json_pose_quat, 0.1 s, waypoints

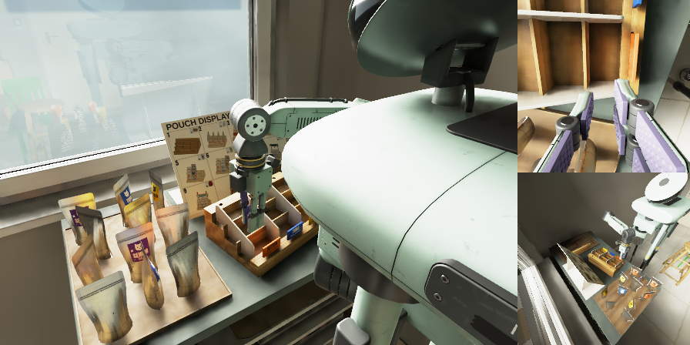R 499 40 135, 1 0 -100, -98 -20 -1, 20. Base. Camera -16 352 585, 74 -48 -48, -54 -84 0
{"arm": {"position": [0.499, 0.040, 0.135], "rotation": [0.002, -0.775, 0.632, -0.006], "gripper": 0.020}, "base": [0.000, 0.000, 0.000]}

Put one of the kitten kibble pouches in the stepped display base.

{"arm": {"position": [0.499, 0.042, 0.137], "rotation": [-0.001, -0.772, 0.635, -0.003]}, "base": [0.000, 0.001, 0.000]}
